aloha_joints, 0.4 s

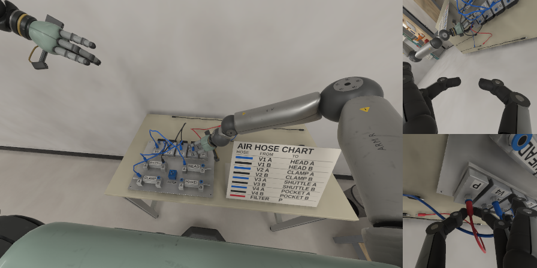R joints 98 13 -126 101 -34 -21 49, 571 39 943, 41 31 -86, -55 84 4, 5, tips 0 -12 143, 23 78 145, 0 11 146, -23 77 145. L joints 147 59 -137 70 -73 71 -18, 562 391 1372, 21 -76 -61, 70 55 -44, 30, tips 0 25 129, 23 -102 129, 0 -23 131, -23 -103 129. Torso joints 830. Base. Head 6 49. Camera 131 10 1554, 65 6 -76, 10 -99 0
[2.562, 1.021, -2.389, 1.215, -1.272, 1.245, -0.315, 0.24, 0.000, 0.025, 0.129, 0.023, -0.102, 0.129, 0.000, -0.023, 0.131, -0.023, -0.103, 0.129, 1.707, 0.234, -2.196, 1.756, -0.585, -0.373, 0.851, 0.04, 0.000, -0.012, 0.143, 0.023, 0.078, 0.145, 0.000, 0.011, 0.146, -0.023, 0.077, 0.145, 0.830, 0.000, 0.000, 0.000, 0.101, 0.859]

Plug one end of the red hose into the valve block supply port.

[2.566, 1.023, -2.388, 1.218, -1.275, 1.244, -0.314, 0.24, 0.000, 0.025, 0.129, 0.023, -0.102, 0.130, 0.000, -0.023, 0.130, -0.023, -0.103, 0.129, 1.713, 0.238, -2.191, 1.766, -0.598, -0.369, 0.856, 0.00, 0.000, 0.011, 0.131, 0.023, 0.079, 0.145, 0.000, -0.027, 0.122, -0.023, 0.077, 0.146, 0.830, 0.000, 0.000, 0.000, 0.102, 0.856]
